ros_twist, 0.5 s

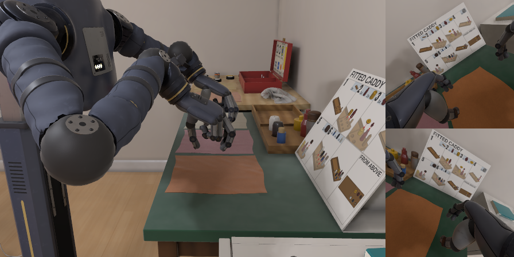R 411 -91 882, 3 17 -98, 100 1 3, 46, tips 15 16 124, 24 77 125, 6 78 125, -10 41 66, -21 39 60. L 411 98 882, 3 -17 -99, -100 0 -3, 46, tips 15 -16 124, 24 -78 125, 6 -78 125, -10 -40 67, -21 -39 60. Base. Camera 499 -839 1150, -16 94 -29, 99 16 -3

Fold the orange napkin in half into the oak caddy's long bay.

right_twist: {linear: {x: 0.000, y: -0.001, z: 0.000}, angular: {x: 0.00, y: 0.00, z: 0.00}}
right_gripper: {position: 0.047}
right_thumb: {thumb_x: 0.000, thumb_y: 0.000, thumb_z: 0.000}
right_index: {index_x: 0.000, index_y: 0.000, index_z: 0.000}
right_middle: {middle_x: 0.000, middle_y: 0.000, middle_z: 0.000}
right_ring: {ring_x: 0.000, ring_y: 0.000, ring_z: 0.000}
right_little: {little_x: 0.000, little_y: 0.000, little_z: 0.000}
left_twist: {linear: {x: 0.000, y: -0.001, z: 0.000}, angular: {x: 0.00, y: 0.00, z: 0.00}}
left_gripper: {position: 0.046}
left_thumb: {thumb_x: 0.000, thumb_y: 0.000, thumb_z: 0.000}
left_index: {index_x: 0.000, index_y: 0.000, index_z: 0.000}
left_middle: {middle_x: 0.000, middle_y: 0.000, middle_z: 0.000}
left_ring: {ring_x: 0.000, ring_y: 0.000, ring_z: 0.000}
left_little: {little_x: 0.000, little_y: 0.000, little_z: 0.000}
cmd_vel: {linear: {x: 0.000, y: 0.000}, angular: {z: 0.199}}
